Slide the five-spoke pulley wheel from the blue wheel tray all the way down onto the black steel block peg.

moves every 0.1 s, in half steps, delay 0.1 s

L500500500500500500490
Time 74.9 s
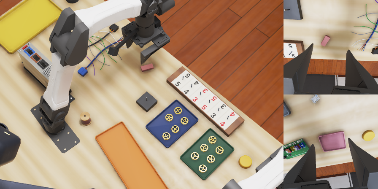C562 R578823342497600499438499579075 L485823458497600497438500579075

L504502492500504500500
L508504480500508500479
L521510460501516497500
L535516436502526496489
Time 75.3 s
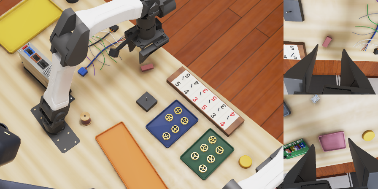C562 R578823342497600499438499579075 L486824455497600497441500581054

L546518417504536495500
L553518405503540493490
L554520400503542493500
L551522399502542496500
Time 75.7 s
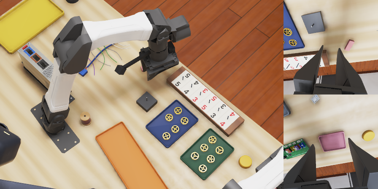C562 R578823342497600499438499579075 L496828439500600499462501592033

L550526405502540496500
L549532415502538496500
L543536431501530497500
L537536447502520499500
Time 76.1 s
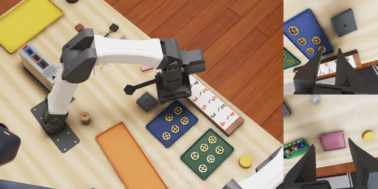C562 R578823342497600499438499579075 L505833421503600500487500599033

L529528464502510499500
L522520476
L514512486
hold
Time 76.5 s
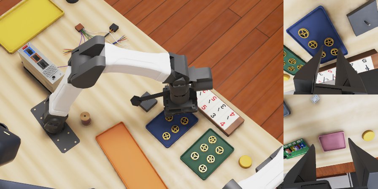C562 R578823342497600499438499579075 L509838414503600500494500600033

hold
L504506499
L507516500501500502500
L507526500501502504500
L504534499500502507500
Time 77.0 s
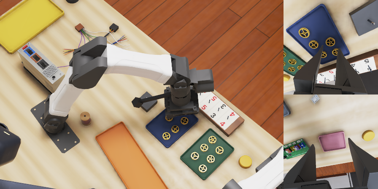C562 R578823342497600499438499579075 L510840414503600500494500600033

L503536501500500507500
L506530501
L508524497
L506518498500502500500
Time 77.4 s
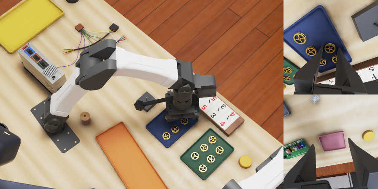C562 R578823342497600499438499579075 L510846414499600500494500600033

L501516502
hold
hold
L500506500
L500502500500500500467
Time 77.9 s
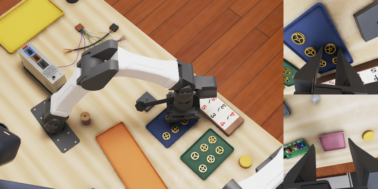C562 R578823342497600499438499579075 L511847414499600500495500600033

hold
hold
hold
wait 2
L500490500
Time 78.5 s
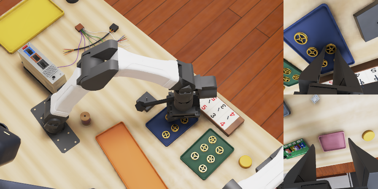C562 R578823342497600499438499579075 L511847414499600500494500600023

L498474501
L493446504500494500500
L487422509499488498500
L468422524501482497500
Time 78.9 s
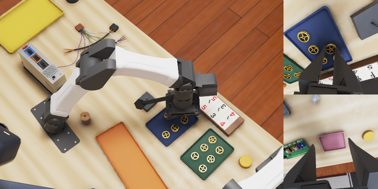C562 R578823342497600499438499579075 L509839415497600499491501600023

L448440537501480497500
L438468541501480497500
L439490538500482500500
L447506532499488503500
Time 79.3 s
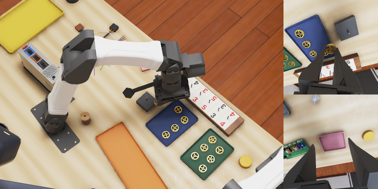C562 R578823342497600499438499579075 L500832422499600500480500598023

L463514527500492500500
L479514519
L489510512
hold
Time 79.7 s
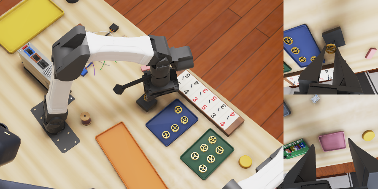C562 R578823342497600499438499579075 L494835426498600499475500597023

L498502504500500500500
L499498503
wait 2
L499500506
L498504508
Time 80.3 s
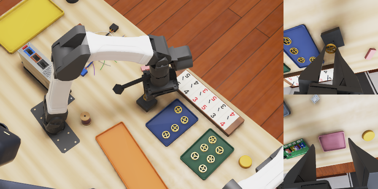C562 R578823342497600499438499579075 L494835427498600499475500597023

L498506508
L497506507
L498506504
L497506502
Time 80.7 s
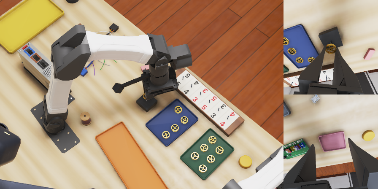C562 R578823342497600499438499579075 L493836428498600499475500597023

L499504503
hold
hold
L499506503
L499510503
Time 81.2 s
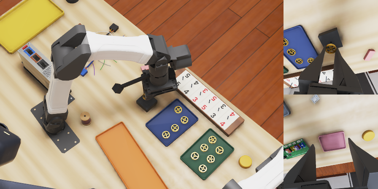C562 R578823342497600499438499579075 L493836428498600499475500597023

L499512503
L499512503
L499514503
L498516501
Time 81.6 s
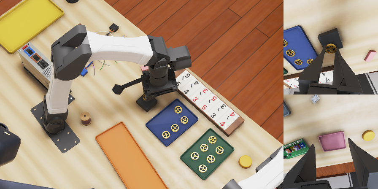C562 R578823342497600499438499579075 L493838428499600499475500597023

L499516503
L498516504
hold
hold
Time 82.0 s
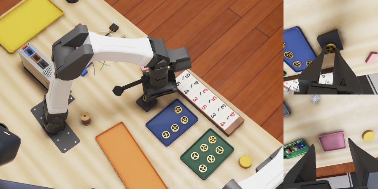C562 R578823342497600499438499579075 L493840428499600499475500597023

hold
L498508501
L498510501
L499514503
L499518503
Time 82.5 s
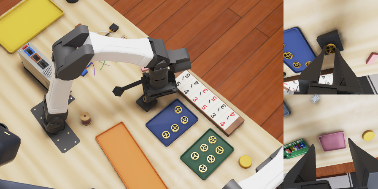C562 R578823342497600499438499579075 L493841428499600499475500597023

L499520503
L499518503
L498514501
L498510501
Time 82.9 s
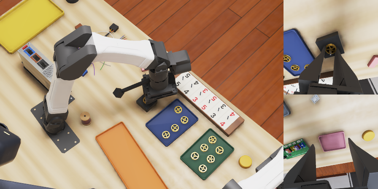C562 R578823342497600499438499579075 L493844428499600499475500597023

L499512503
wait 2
L499512503500500500515
hold
L499512498
hold
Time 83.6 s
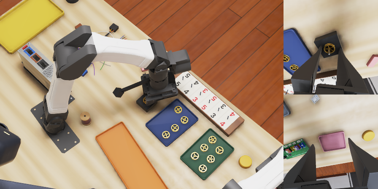C562 R578823342497600499438499579075 L493844428499600500475500597038

L498508501
L498498501
L499480498
L498454497
L494428494
L481410493
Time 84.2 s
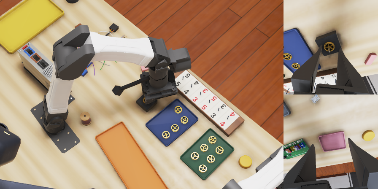C562 R578823342497600499438499579075 L492839428497600499475500597038

L471408488
L462416487
L464434485
L473454489
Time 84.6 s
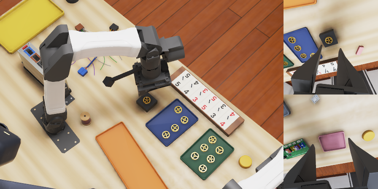C562 R578823342497600499438499579075 L486823426498600500475500597038

L485472491
L493484493
hold
hold
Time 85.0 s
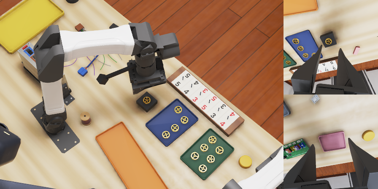C562 R578823342497600499438499579075 L483818425498600500475500597038

hold
hold
hold
hold
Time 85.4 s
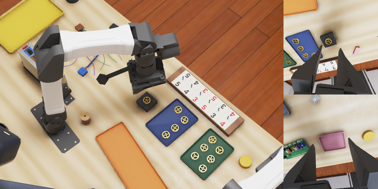C562 R578823342497600499438499579075 L483819425498600500475500597038

hold
hold
hold
hold
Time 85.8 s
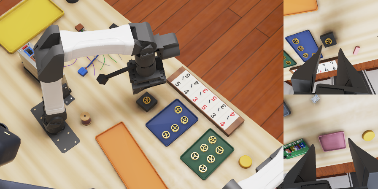C562 R578823342497600499438499579075 L483819425498600500475500597038

done
